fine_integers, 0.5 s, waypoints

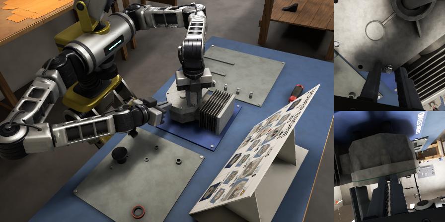R 378 -89 934, 18 91 -37, -98 20 0, 5. L 461 -44 946, 0 0 -100, 83 56 0, 24. Base. Camera 770 -687 1577, -40 61 -68, 87 49 -7
37794,-8928,93431,-13114,15967,8826,507,46073,-4402,94556,-14763,-27714,-11,2358,0,0,0

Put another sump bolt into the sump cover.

37732,-8634,93311,-13149,15966,8869,747,45722,254,95900,-6659,-30702,-31,2358,-68,5,-4
